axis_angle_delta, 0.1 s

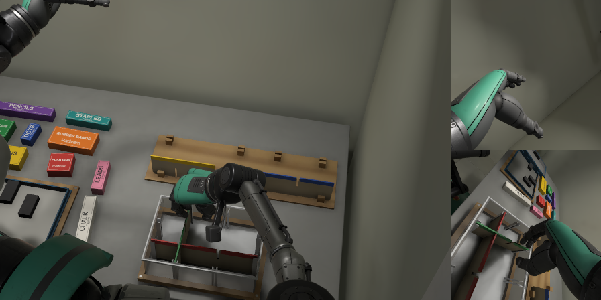R 426 -180 104, 23 2 -97, -12 99 -1, 27, tips 15 26 125, 24 67 126, 6 68 126, -10 40 65, -21 39 59. L 501 33 555, 58 -81 12, -78 -59 -23, 96, tips 15 12 123, 21 -106 124, 4 -106 125, -13 -107 122, -28 -104 102. Camera -200 -545 1158, 58 28 -76, 45 -89 2

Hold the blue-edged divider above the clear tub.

right position: 3.2 -2.0 0.9; rotation: 0.02 -0.34 -0.94 14.4; gripper: 3.5; thumb: 0.0 -0.4 0.0; index: 0.0 0.5 0.0; middle: -0.1 0.4 0.0; ring: 0.0 0.0 0.1; little: 0.0 0.0 0.1
left position: 0.0 0.0 0.0
